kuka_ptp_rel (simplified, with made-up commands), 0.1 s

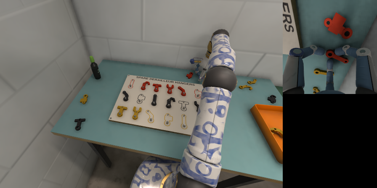R joints 21 51 -3 43 3 85 11, 628 -226 986, 0 1 -100, 83 -56 0, 30, tips 0 -23 132, 20 11 132, -20 11 132. Torso joints 486. Base. Camera 19 151 1509, 67 0 -74, -1 -100 0

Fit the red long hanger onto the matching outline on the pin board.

PTP_REL {A1 0.00, A2 0.09, A3 0.00, A4 0.10, A5 0.00, A6 -0.18, A7 0.00}
GRIP(30.1)
